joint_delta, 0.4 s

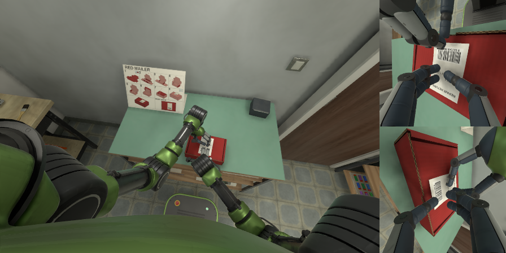R joints -47 -15 109 -8 -88 52, 398 -23 108, 76 -7 -64, 64 -6 77, 15, tips 0 -17 145, 12 15 146, -12 15 146. L joints -22 15 77 -2 -104 -77, 467 -20 89, -23 -55 -81, 0 83 -56, 6, tips 0 10 144, 12 -13 146, -12 -13 147. Torso joints 796. Base. Camera 93 11 935, 49 8 -87, 17 -99 0

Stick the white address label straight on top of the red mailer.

R504504497501499496501t500500500i500500500m500500500 L499502482498513502534t500534506i500499501m500500500 T499
